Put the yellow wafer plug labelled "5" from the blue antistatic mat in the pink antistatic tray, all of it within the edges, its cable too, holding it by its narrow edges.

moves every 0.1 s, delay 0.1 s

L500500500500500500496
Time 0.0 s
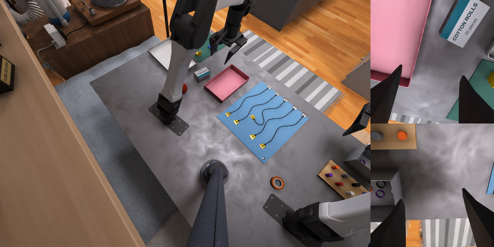C567 R648630288498600498426500567075 L538632387499600498425501567075

L501500498500502499500
L504501494500506498496
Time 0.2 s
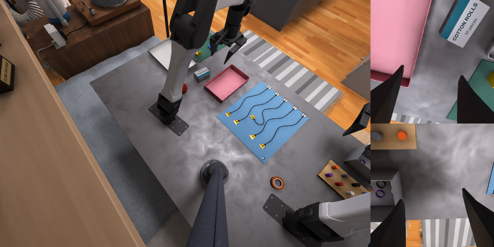C567 R648630288498600498426500567075 L538632387500600498426501567071

L506501489499511498500
L510501484499515496496
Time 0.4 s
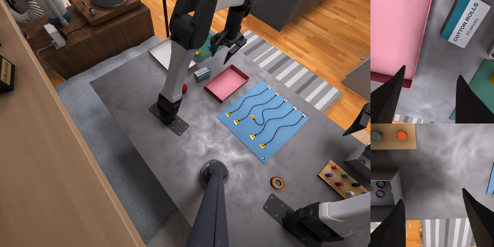C567 R648630288498600498426500567075 L539632385500600497431502572067

L513500482499517495500
L514500481499518494497
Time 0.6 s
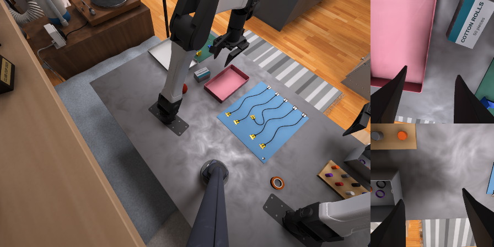C567 R648630288498600498426500567075 L541633381503600496439505579063

L514501481499519494500
L512501480499519495496
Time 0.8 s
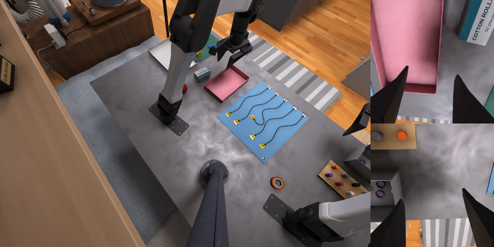C567 R648630288498600498426500567075 L544633377507600494453508588056

L513501480499519495500
L514501480498519495496
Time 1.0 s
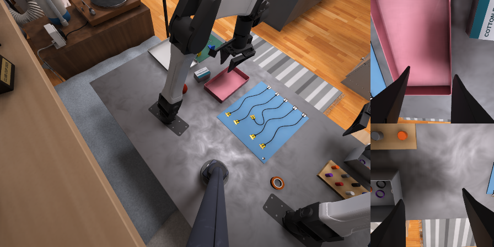C567 R648630288498600498426500567075 L547633373509599492466510593052

L513501480498519494500
L513501480499519494496
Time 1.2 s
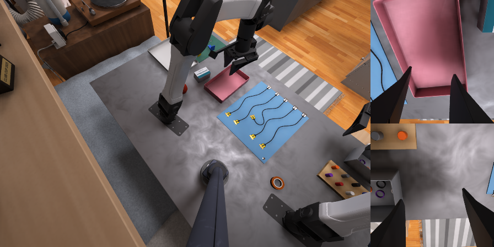C567 R648630288498600498426500567075 L549634369511599489478513597048

L512501480499519494500
L513501480499520494496
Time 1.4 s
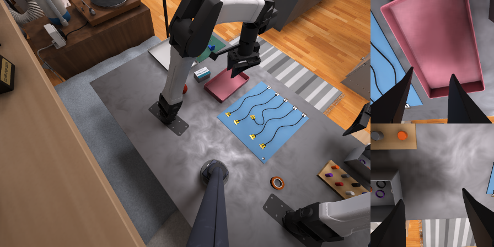C567 R648630288498600498426500567075 L551634366512598488488514598048

L512501481499519495500
L513501481499519495496
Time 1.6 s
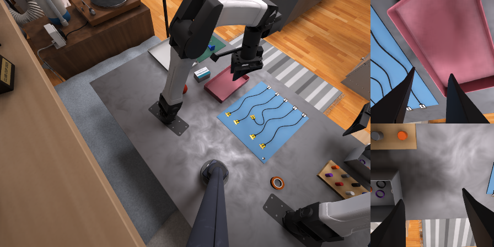C567 R648630288498600498426500567075 L554635362514598485502515599044

L513501481498519494500
L513501481498519494497
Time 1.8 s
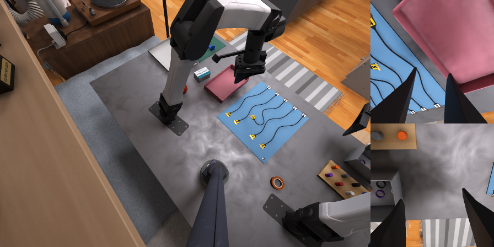C567 R648630288498600498426500567075 L557635358515597481519516597037

L513501480498519495500
L513501480499519495496
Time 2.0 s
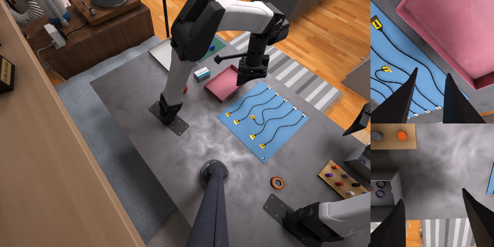C567 R648630288498600498426500567075 L558635355515597479528516595037

L513501480499519494500
L513502480498519494496
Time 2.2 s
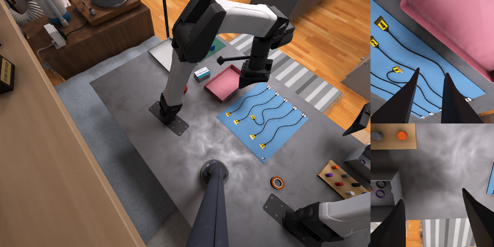C567 R648630288498600498426500567075 L561635351516596476541515590033

L512502480498519495500
L512503480498519495500
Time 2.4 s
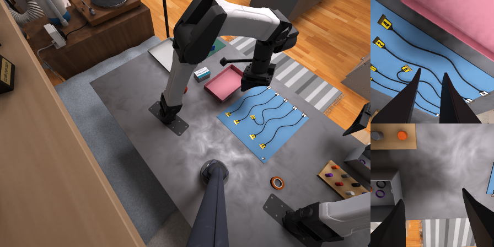C567 R648630288498600498426500567075 L563636347516595473553515584029

L512504480499519495500
L512505481499519495500
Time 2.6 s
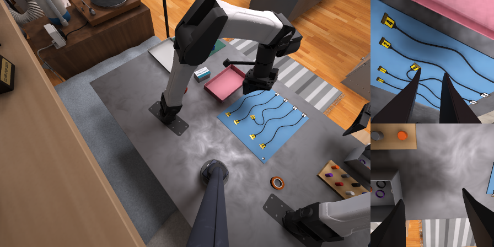C567 R648630288498600498426500567075 L566636342515594470566513574029

L511506482498519495500
L511507483498519495500
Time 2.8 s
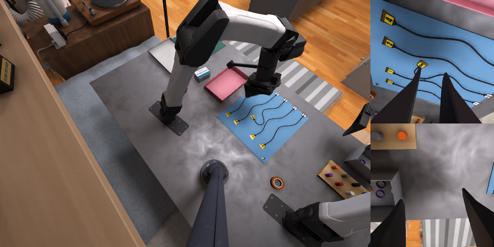C567 R648630288498600498426500567075 L567637340515593467574512567029

L512510480498519495500
L515516475498519495500
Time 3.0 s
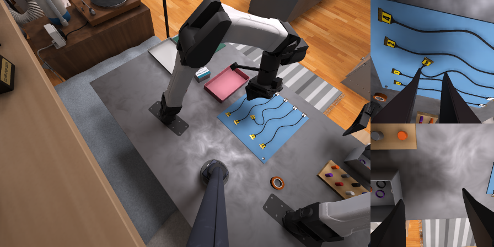C567 R648630288498600498426500567075 L570639335513592464584509554029

L516521475498519496500
L514523477498519496500
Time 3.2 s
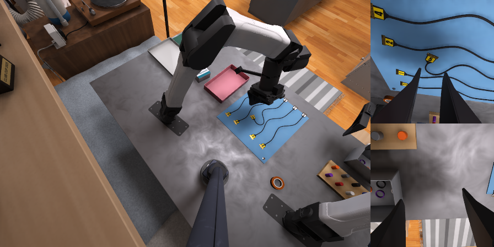C567 R648630288498600498426500567075 L573642331512592462589507545029

L510521482499516497500
L506515487499511497500
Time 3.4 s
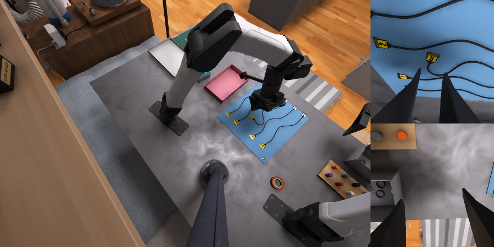C567 R648630288498600498426500567075 L575647327509591460594505533029

L504510492499507498500
hold
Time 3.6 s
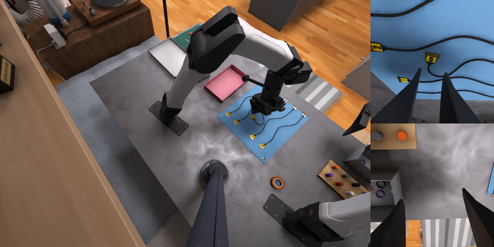C567 R648630288498600498426500567075 L576648326509591459595504530029

hold
hold
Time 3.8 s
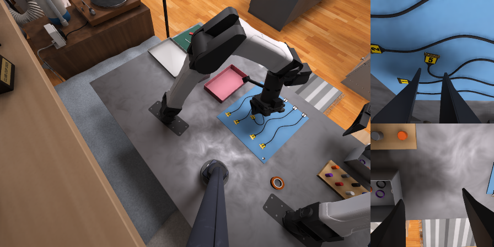C567 R648630288498600498426500567075 L576648326509591459596504529029

L499510495499500499500
L498516493499500498500
L498517494
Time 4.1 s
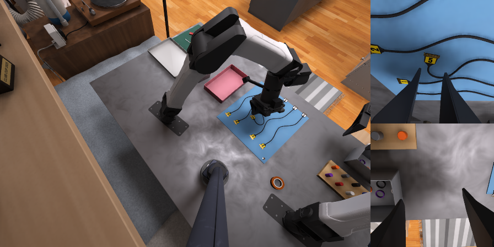C567 R648630288498600498426500567075 L576650325509591459596503529029

L500511497
L501508498
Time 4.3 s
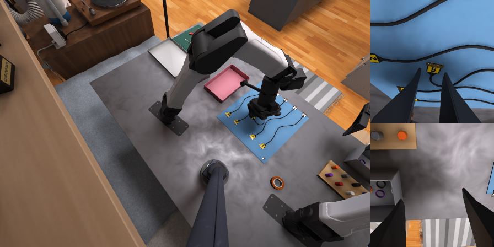C567 R648630288498600498426500567075 L575654325510591459596503529029

L500508498
L500508498
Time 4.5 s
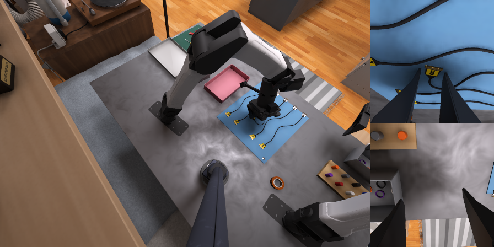C567 R648630288498600498426500567075 L575654325510591459596502529029

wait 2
L499508498500500500497
hold
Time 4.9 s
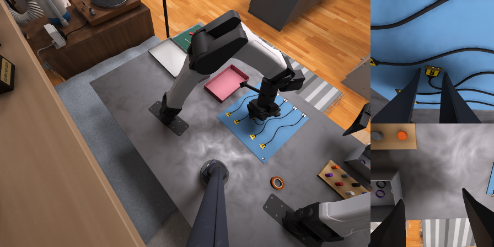C567 R648630288498600498426500567075 L575654325511591459595502530026

L500508498500500500497
hold
